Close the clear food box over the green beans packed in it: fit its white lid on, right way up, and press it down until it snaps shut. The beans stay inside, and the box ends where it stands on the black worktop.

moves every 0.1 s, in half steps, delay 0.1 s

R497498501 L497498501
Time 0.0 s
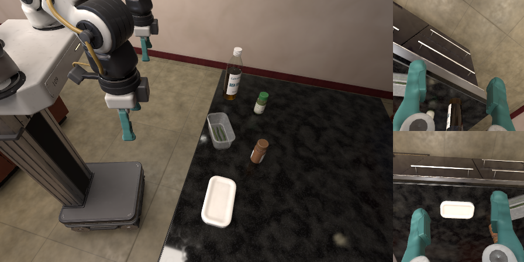C549 R470581328500600500496500600072e405490349 L465590415500600500496500600072e405491437

R497500501 L497502501
R497508501e500512500 L497510501e502512501
R497520501e500524500 L497522503e500524500
R497532503e500536500 L497532503e498536499
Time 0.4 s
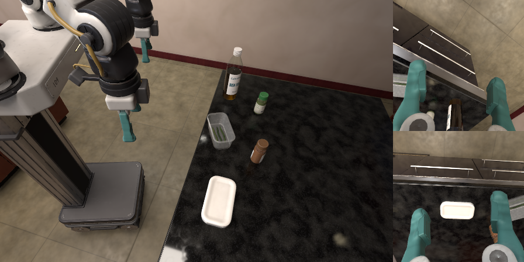C549 R470582327500600500496500600072e405490349 L465591415500600500496500600072e405492437

R497540501e502542501 L497540501e501542498
R497550501e505546498 L499550502e505546498
R499552502e505546498 L499552502e507546499
R499546502e503544499 L497546501e504544500
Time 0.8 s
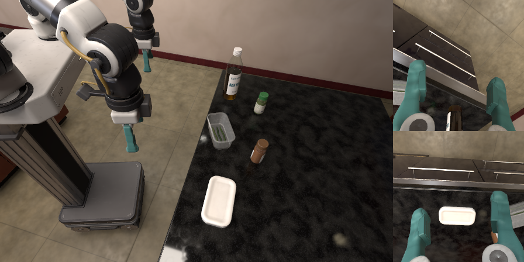C549 R470592328500600500496500600072e406499349 L465601415500600500496500600072e406500437

R497542501e500544500 L497542501e500544500
R497540503e500544500 L497540501e500544500
R497542503e500544500 L497542501e502544501
R497540501e500542500 L497540501e500542500
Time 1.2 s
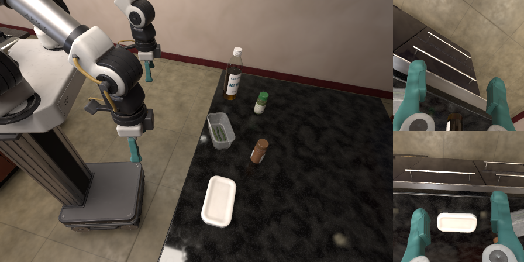C549 R470601328500600500496500600072e406508349 L465610415500600500496500600072e406509437

R497540501e500544500 L499542502e500542500
R497540501e500544500 L499542502e500544500
R497542501e502546501 L497544501e500546500
R499542502e502544501 L497540501e500544500
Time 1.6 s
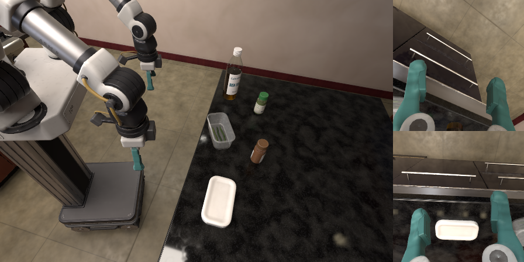C549 R470611328500600500496500600072e406517349 L465620415500600500496500600072e406519437

R499542502e501544498 L497540501e500544500
R497542501e501544498 L499542502e500544500
R497540501e500544500 L497542501e500544500
R497540501e500544500 L497542501e500544500
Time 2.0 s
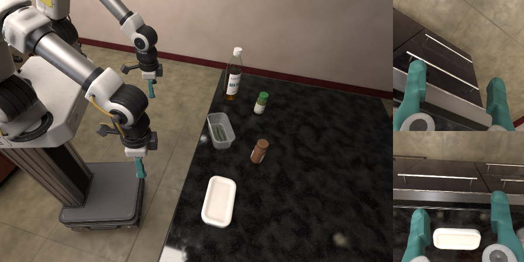C549 R470620328500600500496500600072e406526349 L465629415500600500496500600072e406528437

R497540501e500544500 L497540503e500544500
R497540501e500544500 L497540503e499544502
R499532502e497542503 L499532502e497542503
R499522502e497534503 L499522502e495534502
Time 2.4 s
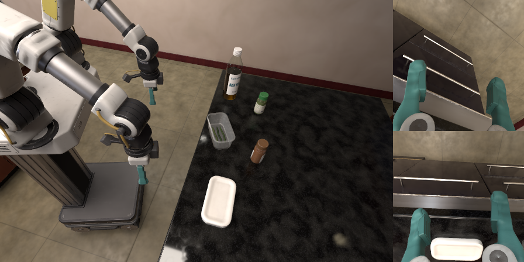C549 R470629327500600500496500600072e406535349 L465637415500600500496500600072e406537437

R497510501 L497510501
hold
hold
hold
